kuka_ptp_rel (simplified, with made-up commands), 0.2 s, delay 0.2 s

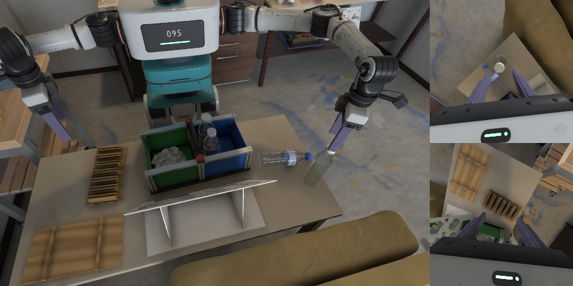R joints 86 74 -59 114 -80 115 -66, 367 -370 1082, 0 0 -100, -95 -30 0, 90. L joints 107 55 -104 66 -81 95 -111, 534 450 1032, 0 0 -100, 86 -52 0, 63. Torso joints 385. Base. Camera 928 -20 1616, -61 13 -79, 19 98 1

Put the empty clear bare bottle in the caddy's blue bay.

L: PTP_REL {A1 -0.06, A2 -0.06, A3 0.00, A4 -0.27, A5 -0.01, A6 -0.02, A7 -0.21}
